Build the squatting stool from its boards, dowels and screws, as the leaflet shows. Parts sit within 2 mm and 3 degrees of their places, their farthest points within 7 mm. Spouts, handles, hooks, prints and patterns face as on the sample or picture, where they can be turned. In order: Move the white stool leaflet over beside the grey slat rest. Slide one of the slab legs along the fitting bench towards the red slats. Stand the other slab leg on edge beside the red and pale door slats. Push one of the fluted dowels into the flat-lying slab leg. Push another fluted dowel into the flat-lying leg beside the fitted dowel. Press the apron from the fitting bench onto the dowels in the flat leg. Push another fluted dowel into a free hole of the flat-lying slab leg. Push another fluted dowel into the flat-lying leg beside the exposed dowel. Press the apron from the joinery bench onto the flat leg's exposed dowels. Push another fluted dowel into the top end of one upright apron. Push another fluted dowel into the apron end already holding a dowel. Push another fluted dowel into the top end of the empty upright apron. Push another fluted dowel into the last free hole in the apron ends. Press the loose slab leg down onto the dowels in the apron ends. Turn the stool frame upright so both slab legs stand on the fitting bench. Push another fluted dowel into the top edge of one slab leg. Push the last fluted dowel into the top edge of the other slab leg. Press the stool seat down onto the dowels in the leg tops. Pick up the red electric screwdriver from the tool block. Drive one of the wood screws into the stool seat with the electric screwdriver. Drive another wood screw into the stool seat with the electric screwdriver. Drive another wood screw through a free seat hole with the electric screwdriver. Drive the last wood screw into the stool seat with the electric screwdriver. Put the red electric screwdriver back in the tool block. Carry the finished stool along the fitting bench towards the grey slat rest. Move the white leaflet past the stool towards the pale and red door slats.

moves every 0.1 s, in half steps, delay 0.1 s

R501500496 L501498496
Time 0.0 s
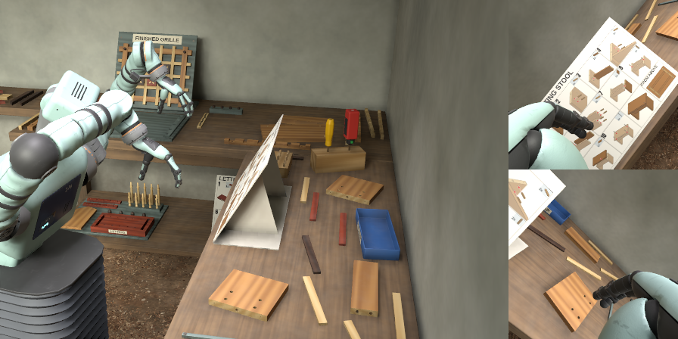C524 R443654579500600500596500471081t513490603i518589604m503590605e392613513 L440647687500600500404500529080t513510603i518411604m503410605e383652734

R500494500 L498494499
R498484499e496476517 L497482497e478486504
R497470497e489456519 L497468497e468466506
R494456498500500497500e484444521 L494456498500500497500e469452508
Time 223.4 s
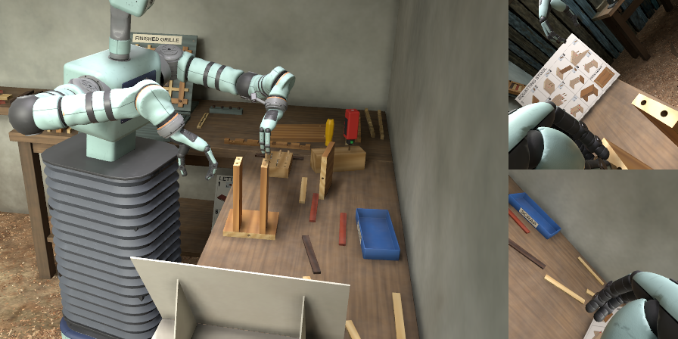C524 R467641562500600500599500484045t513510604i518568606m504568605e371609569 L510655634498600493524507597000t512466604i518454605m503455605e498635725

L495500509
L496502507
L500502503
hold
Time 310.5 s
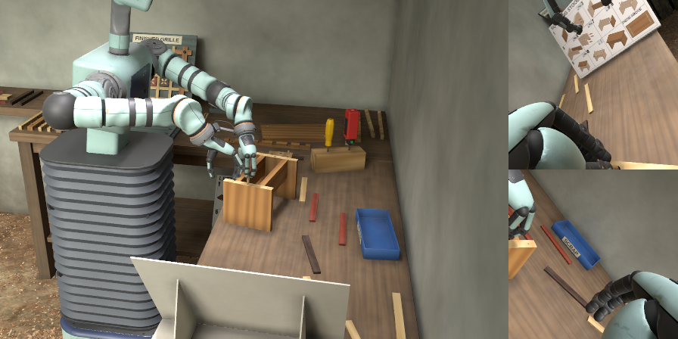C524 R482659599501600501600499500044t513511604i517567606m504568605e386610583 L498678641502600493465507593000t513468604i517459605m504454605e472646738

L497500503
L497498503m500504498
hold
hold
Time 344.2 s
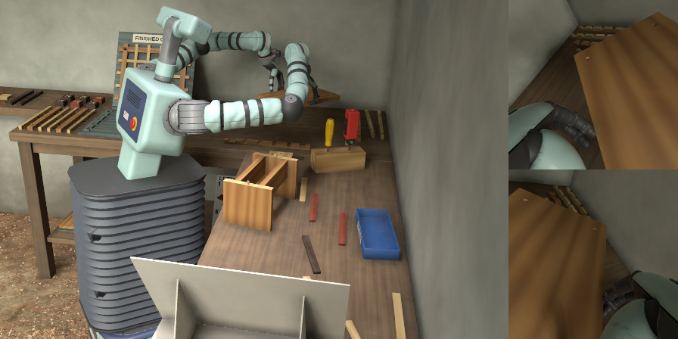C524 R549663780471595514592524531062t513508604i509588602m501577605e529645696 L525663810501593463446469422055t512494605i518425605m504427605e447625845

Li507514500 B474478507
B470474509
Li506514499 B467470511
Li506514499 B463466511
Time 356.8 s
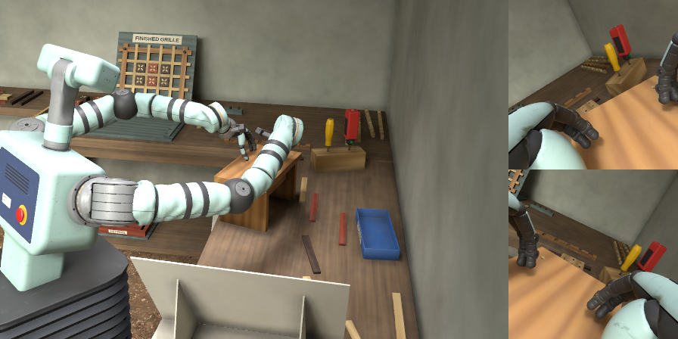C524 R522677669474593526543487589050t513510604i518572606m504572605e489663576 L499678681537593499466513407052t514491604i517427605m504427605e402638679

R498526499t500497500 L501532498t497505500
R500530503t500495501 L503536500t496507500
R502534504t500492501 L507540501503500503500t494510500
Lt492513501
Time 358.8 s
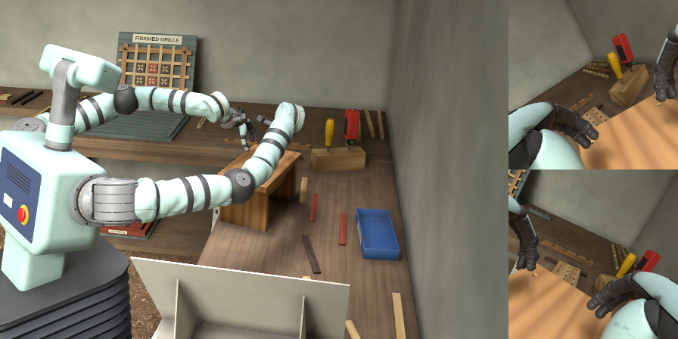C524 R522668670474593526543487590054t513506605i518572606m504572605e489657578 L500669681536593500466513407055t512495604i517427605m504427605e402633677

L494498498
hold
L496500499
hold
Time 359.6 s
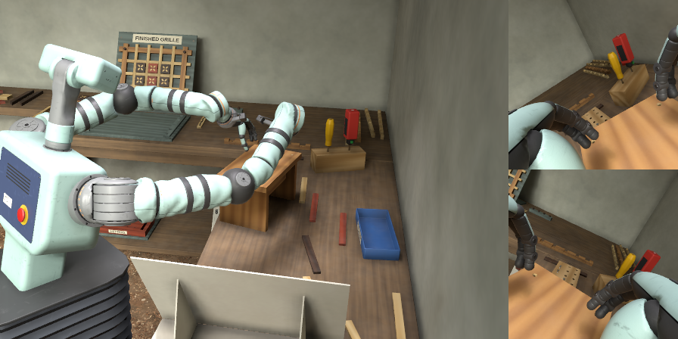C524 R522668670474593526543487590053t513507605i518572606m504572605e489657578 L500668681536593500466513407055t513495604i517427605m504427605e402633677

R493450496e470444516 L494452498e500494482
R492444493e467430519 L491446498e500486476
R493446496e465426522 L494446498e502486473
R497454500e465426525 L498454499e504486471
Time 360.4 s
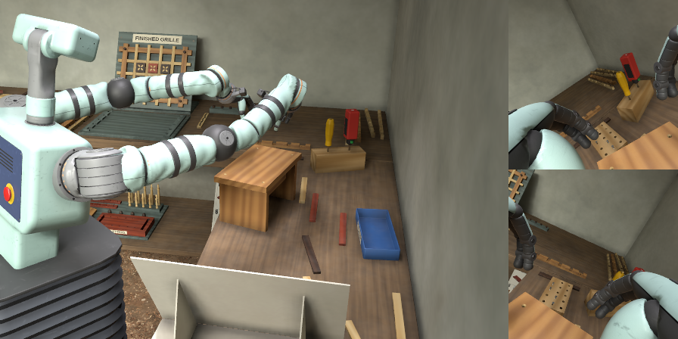C524 R522647670474593526542486590053t513507605i518572606m504572605e478630584 L499649681537593500466514407055t513495604i517427605m504427605e401626669

R485438490502500494500e479436500 L497470500e505488467
R488456489e479440503 L498484499500500500500e506494466
Re485466505 L498498499e505506476
L497504500e505510488
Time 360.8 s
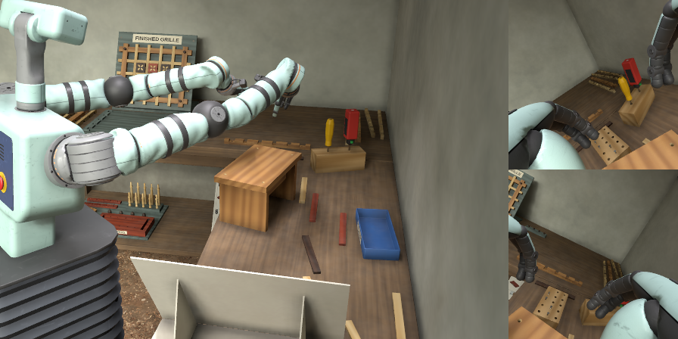C524 R521636669476593528542484589053t513507605i518572606m504572605e473615584 L500643681537593500466513407055t513495604i517427605m504427605e402622663

L499502502500500500500e504506495
hold
hold
B500501499
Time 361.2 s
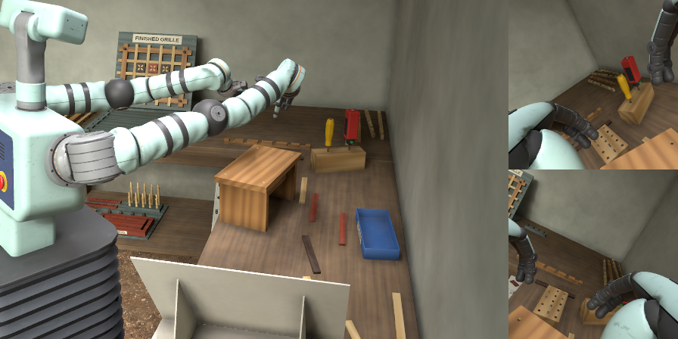C524 R522638669476593527542485589053t513507605i518572606m504572605e472615585 L500645681536593500466513407055t513495604i517427605m504427605e402624662

B501504496
B504510490
B506516484
B508522478
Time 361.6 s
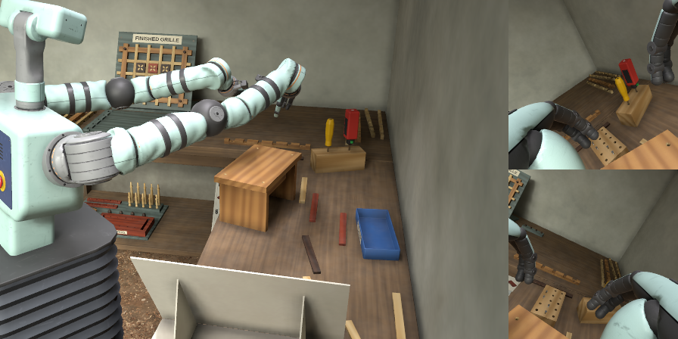C524 R522637667477593528544484588053t513507605i518572606m504572605e472614585 L501644680536593500464514408055t513495604i517427605m504427605e403624663

B511528472
B513533466
B515538461
R493496496 B517543456
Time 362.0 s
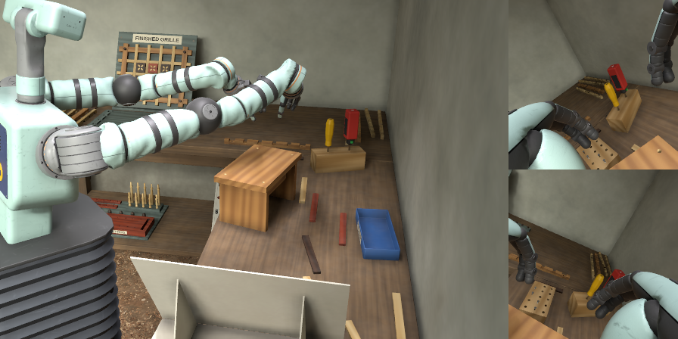C524 R526637666480593530552484584053t513507605i518572606m504572605e469614588 L506644681536593496456513411055t513495604i517427605m504427605e406624672

B519547451
B521551447
B523555444
B526560440
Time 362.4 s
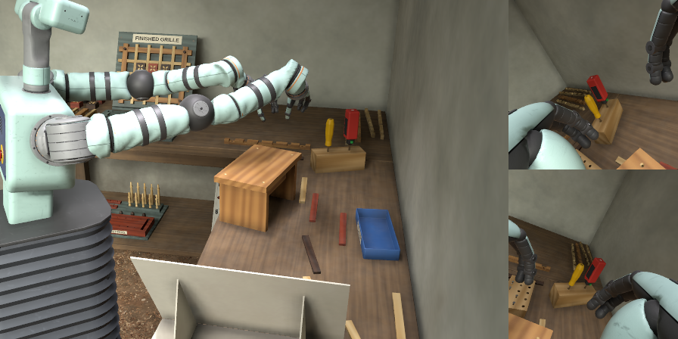C524 R533637663484593532564485575053t513507605i518572606m504572605e463614592 L515645680535593490442513419055t513495604i517427605m504427605e414624685

B526561438
B525562436
B526564434
B527565433
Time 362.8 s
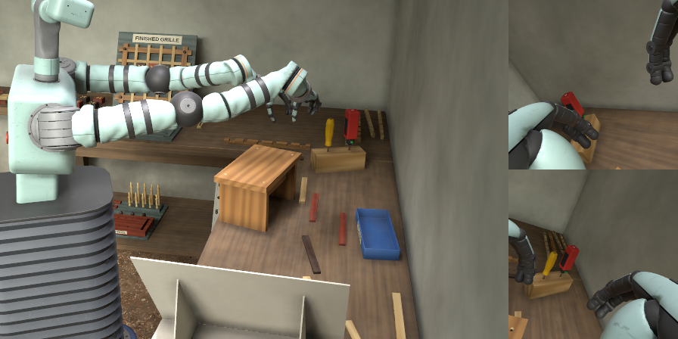C524 R538637655492593536578484561053t513507605i518572606m504572605e458615601 L524644675533593484428514432055t513495604i517427605m504427605e427624701

R496500507500500500500 B528565433
B528565432
B527564433
B526562435
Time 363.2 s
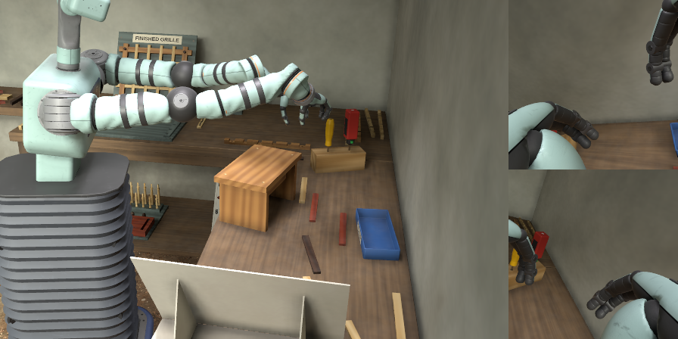C524 R545637648499593536589484543053t513507605i518572606m504572605e454615611 L535645670528593477415513449055t513495604i517427605m504427605e445624715

B526561436
B525559439
B523557442
B521553446
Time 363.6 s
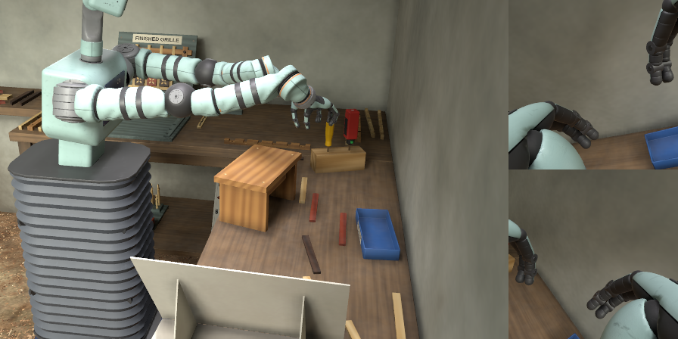C524 R548637639506593536595484525053t513507605i518572606m504572605e452615620 L543644663523593472407513466055t513495604i517427605m504427605e464624724

B520549450
B518545454
B516540458
B514535464
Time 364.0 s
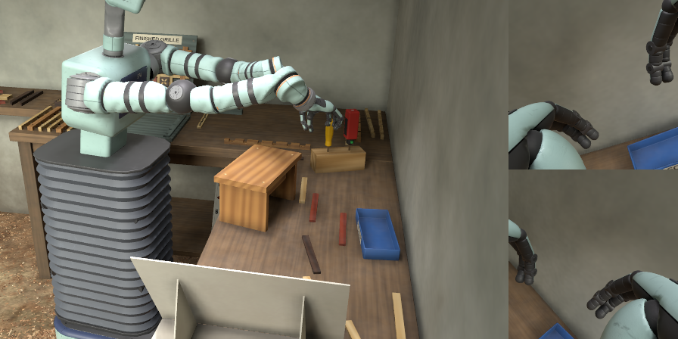C524 R550637632511593535598484510053t513507605i518572606m504572605e452615628 L549644656519593469403513481055t513495604i517427605m504427605e480624729

B512530470
B509525475
B507519481
B505513487
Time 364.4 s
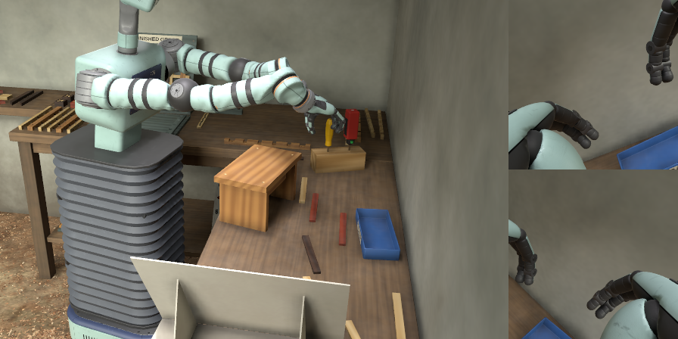C524 R550637627514593533599484501053t513507605i518572606m504572605e452615633 L552645652516593467401513490055t513495604i517427605m504427605e491624731

B502506493
hold
hold
hold
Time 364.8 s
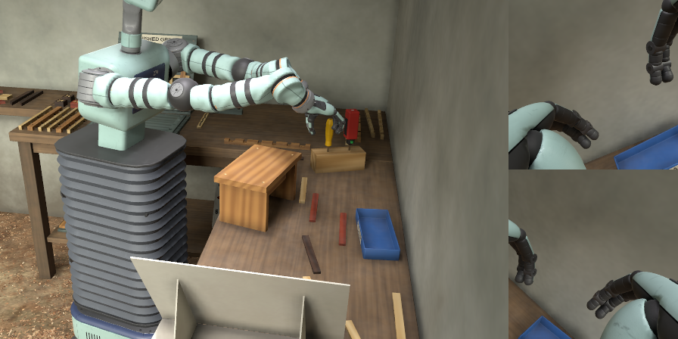C524 R550637626515593533599484500053t513507605i518572606m504572605e453615634 L552644651515593467401513492055t513495604i517427605m504427605e493624731

hold
hold
L502498515t500503500i500497500m500497500
L508498528502500501500t500504500i500496500m500495500
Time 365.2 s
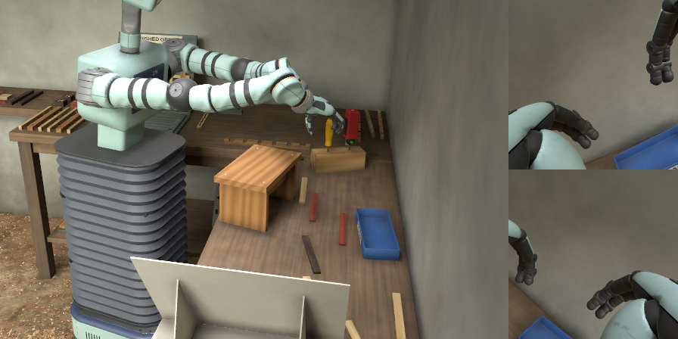C524 R550637626515593533599484500053t513507605i518572606m504572605e453615634 L552644651515593467401513492055t513495604i517427605m504427605e493624731

L516500549506498502500t500504500i500496500
L525502569509496502500
L531504583509496505500
L533504590510498506500
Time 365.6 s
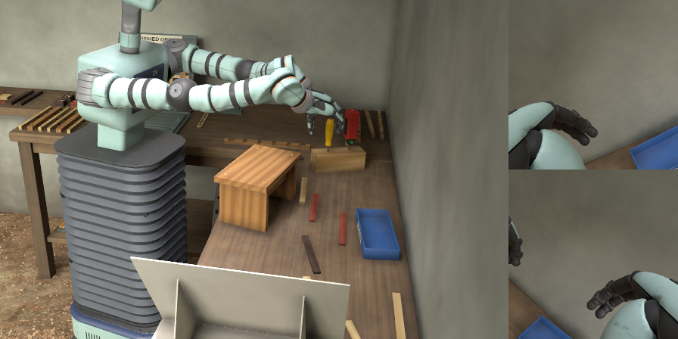C524 R550637626515593533599484500053t513507605i518572606m504572605e453615634 L556645663514595472401512490063t512499604i517423605m504422605e497627738

L535504594512498505500
L536506592512496505500e519502554
L535506591512496505500
L535504591512496505500
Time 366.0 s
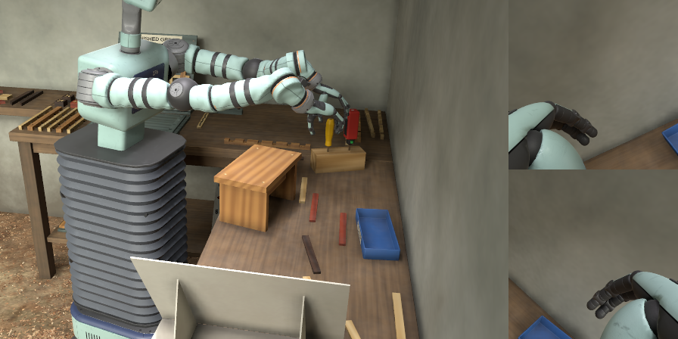C524 R550637626515593533599484500053t513507605i518572606m504572605e453615634 L565647683511597480401509489064t512499604i517423605m504422605e503629752

L533506590512496505500
L535504591512496505500
L535504591510496506500
L533504590512496505500
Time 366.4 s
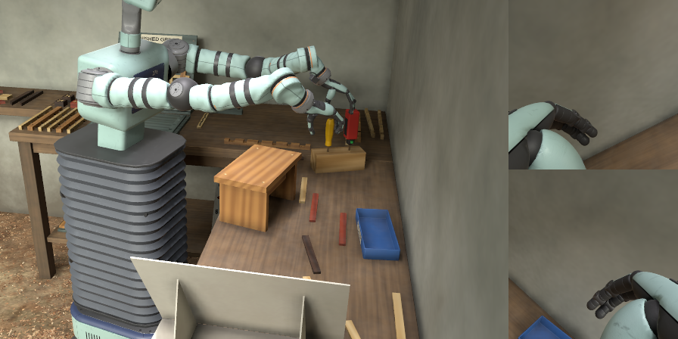C524 R550637626515593533599484500053t513507605i518572606m504572605e453615635 L573649704507599489401506487064t512499604i517423605m504422605e505630764

L535506591512496505500
L536504590512496505500
L534504588512496505500
L533506590512496505500
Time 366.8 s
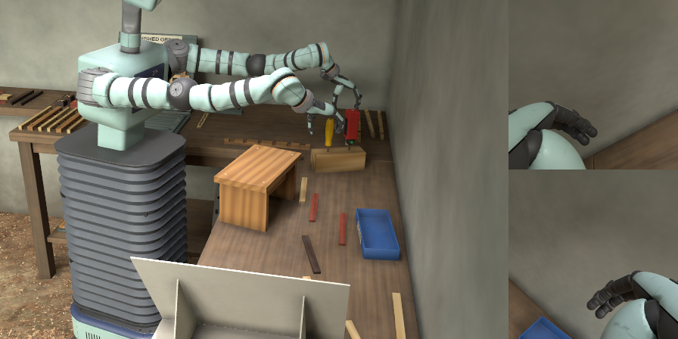C524 R550637626515593533599484500053t513507605i518572606m504572605e453615635 L582651724503600497401503484064t512499604i517423605m504422605e506630772

L533506590510496504500
L534504588510496504500
L530502582510498504500
L525502572510498504500
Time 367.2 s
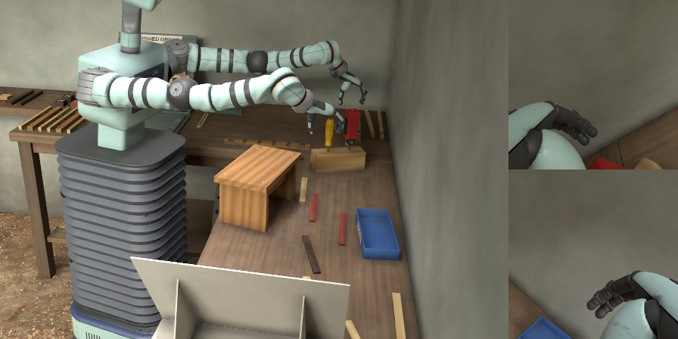C524 R550637626515593533599484500053t513507605i518572606m504572605e453615635 L590653744499600505402500482064t512499604i517423605m504422605e506628778

L516502551507498501500
L509498529506498500500
L501496514
L496496502
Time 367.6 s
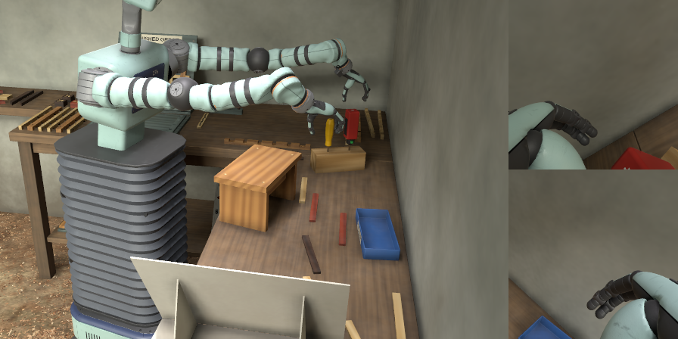C524 R550637626515593533599484500053t513507605i518572606m504572605e453615635 L594654755498599510402500481064t512499604i517423605m504422605e506626779

hold
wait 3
L494496498
L494494495
hold
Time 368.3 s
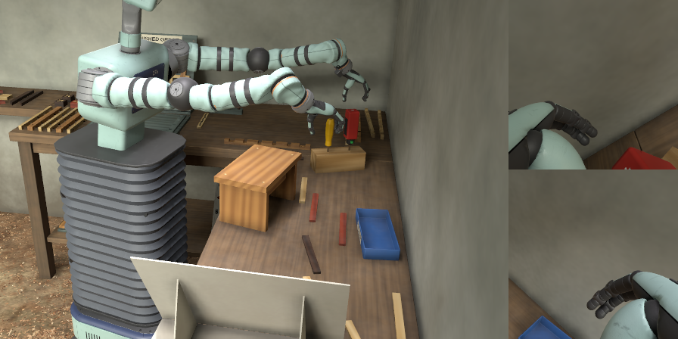C524 R550637626515593533599484500053t513507605i518572606m504572605e453615635 L594654754498599510402500481064t512499604i517423605m504422605e506626779

hold
L494508500
L493520502e500506503
L493534502
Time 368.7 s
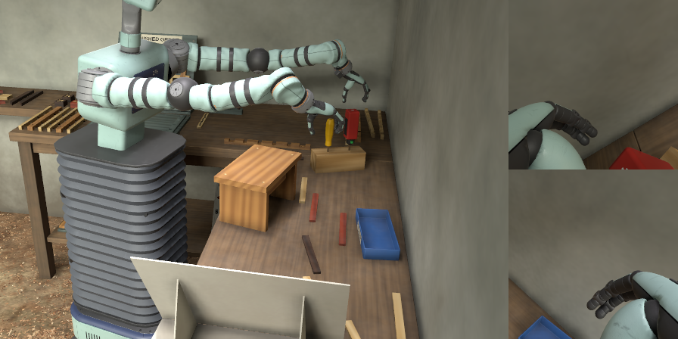C524 R550637626515593533599484500053t513507605i518572606m504572605e453615635 L594655754498599510402500481064t512499604i517423605m504422605e506626779

L492546503
L492548501
L494542500
L496538499
